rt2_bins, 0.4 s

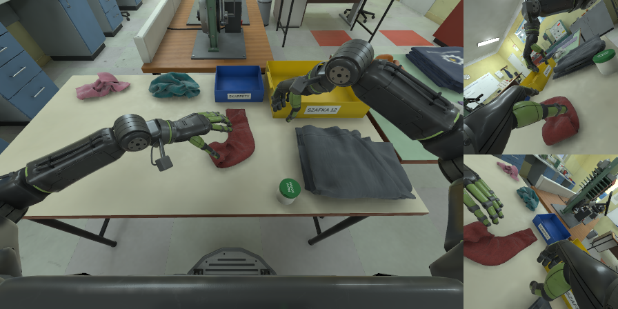R 524 -156 140, 0 1 -100, 86 50 1, 40, tips 15 19 124, 21 74 125, 4 74 125, -13 75 122, -28 77 109. L 449 60 87, 23 -35 -91, -49 76 -42, 68, tips 66 -36 117, 22 -115 120, 4 -123 121, -15 -127 113, -35 -116 93. Base. Head 0 54. Camera 95 0 515, 59 0 -81, 0 -100 0

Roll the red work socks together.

0 128 128 128 128 128 128 148 128 128 128 128 128 128 128 128 128 128 128 128 128 128 128 128 128 128 128 128 128 0 119 137 126 128 128 128 129 133 128 128 132 129 130 132 131 128 128 128 128 128
